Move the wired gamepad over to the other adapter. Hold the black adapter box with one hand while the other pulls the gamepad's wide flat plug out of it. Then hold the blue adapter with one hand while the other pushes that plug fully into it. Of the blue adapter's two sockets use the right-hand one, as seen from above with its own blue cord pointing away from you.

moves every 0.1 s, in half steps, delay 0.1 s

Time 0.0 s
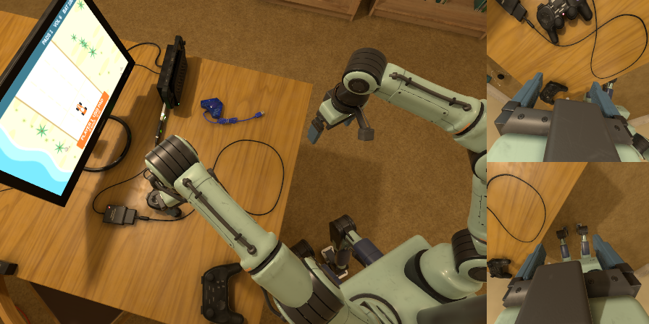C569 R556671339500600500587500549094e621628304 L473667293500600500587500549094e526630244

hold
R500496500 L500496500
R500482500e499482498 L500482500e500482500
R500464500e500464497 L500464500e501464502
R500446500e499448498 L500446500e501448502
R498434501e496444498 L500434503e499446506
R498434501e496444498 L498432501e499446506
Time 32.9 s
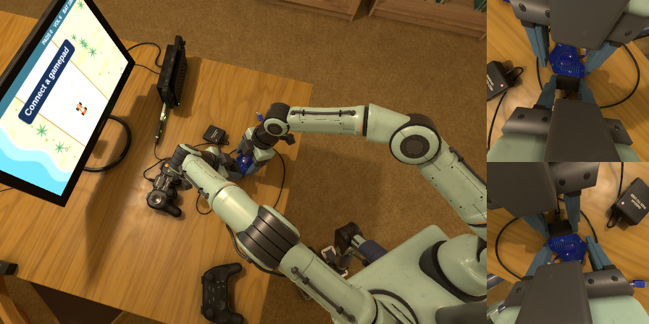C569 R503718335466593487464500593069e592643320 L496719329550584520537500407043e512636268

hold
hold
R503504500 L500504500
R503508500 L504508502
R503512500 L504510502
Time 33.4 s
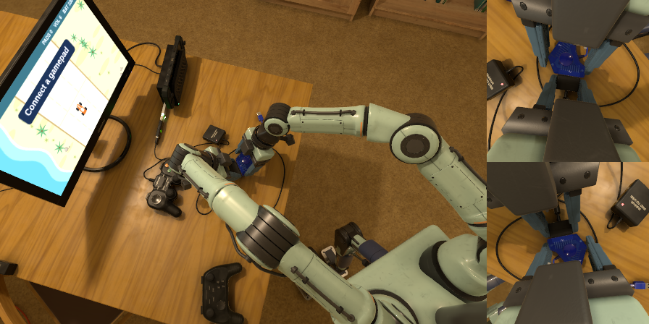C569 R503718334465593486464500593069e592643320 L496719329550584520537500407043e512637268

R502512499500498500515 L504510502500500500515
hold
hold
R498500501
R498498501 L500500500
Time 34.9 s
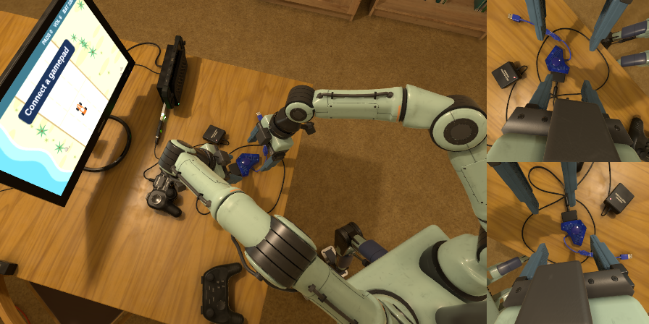C569 R514696333465592486463500593084e605625320 L495698322550584520537500407058e515622260

R526460495 L503460478
R513480497
hold
hold
hold
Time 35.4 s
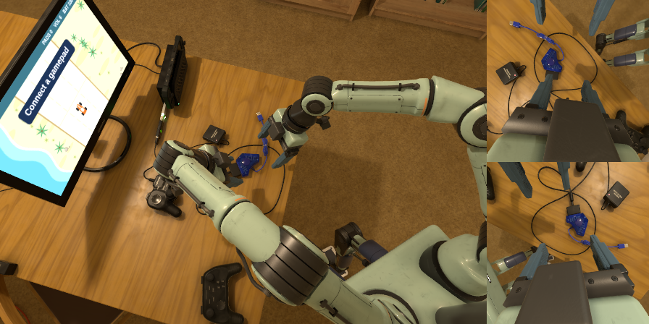C569 R519688331465593486463500593084e611619319 L496689317550584520537500407058e517617255

hold
hold
hold
hold
hold
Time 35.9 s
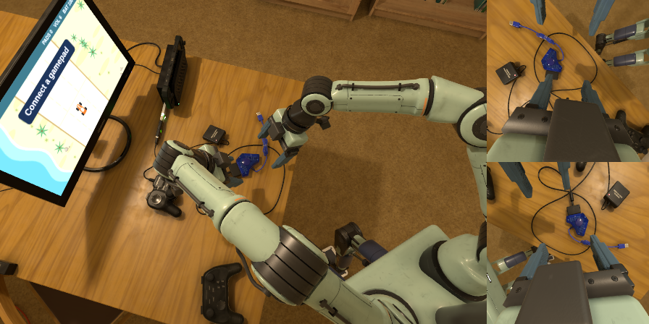C569 R519688331465593486463500593084e610619319 L496689317550584520537500407058e517617255

hold
hold
hold
hold
hold
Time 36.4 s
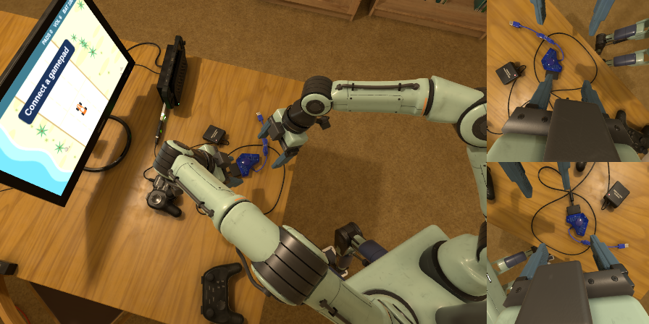C569 R519688331465593486463500593084e610619319 L496689317550584520537500407058e517617255

done
